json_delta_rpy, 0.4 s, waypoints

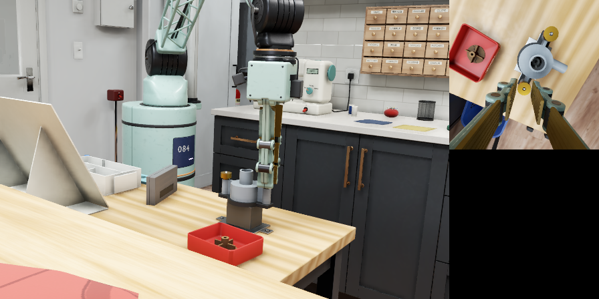R 804 -492 950, 0 0 -100, -30 95 0, 30. Camera 1314 -1351 1196, -58 79 -19, 80 60 4

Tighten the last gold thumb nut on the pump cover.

{"arm": {"position": {"x": 0.1, "y": 0.0, "z": 0.7}, "rotation": {"roll": 0.0, "pitch": 0.0, "yaw": 39.2}}}
